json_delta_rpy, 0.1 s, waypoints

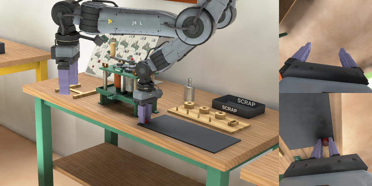R 345 -341 23, 0 0 -100, 64 77 0, 23. L 536 139 293, 0 0 -100, 0 100 0, 94. Camera 230 1414 673, 8 -95 -29, -100 -9 2

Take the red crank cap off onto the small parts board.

{"right": {"position": {"x": -0.9, "y": 0.2, "z": 0.0}, "rotation": {"roll": -0.2, "pitch": 0.0, "yaw": 0.4}, "grip": 0.42}, "left": {"position": {"x": -0.1, "y": -0.1, "z": 0.1}, "rotation": {"roll": 0.0, "pitch": 0.0, "yaw": 0.5}}}
